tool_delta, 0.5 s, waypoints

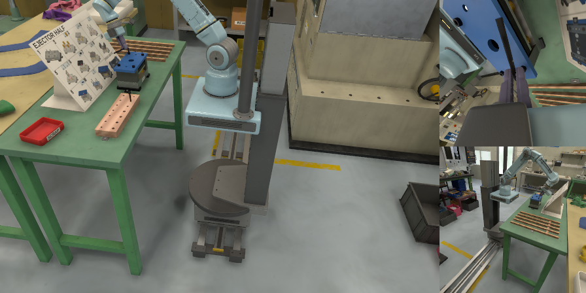R -420 621 1483, 39 90 -20, -78 44 45, 6. Base. Camera 1597, 3 63 78, 100 -4 0

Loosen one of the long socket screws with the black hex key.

R499495505499482464495 B500500500
